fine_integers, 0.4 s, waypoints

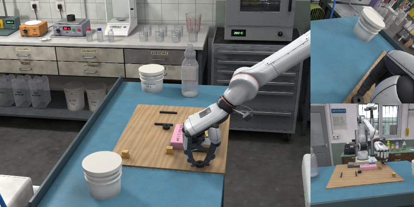R 531 159 31, 3 1 -100, 95 30 3, 10, tips 21 43 177, 22 86 178, 9 62 97, -14 57 86, -30 57 77. Base. Camera 359 1329 795, 23 -87 -43, -97 -24 -4
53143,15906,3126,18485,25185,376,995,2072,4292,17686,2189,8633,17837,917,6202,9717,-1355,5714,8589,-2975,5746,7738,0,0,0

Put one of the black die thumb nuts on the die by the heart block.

53178,12807,7997,18440,25130,541,0,2205,5583,17387,2308,7615,17550,925,6227,9055,-1449,5855,8064,-3025,5870,7240,1,19,-1
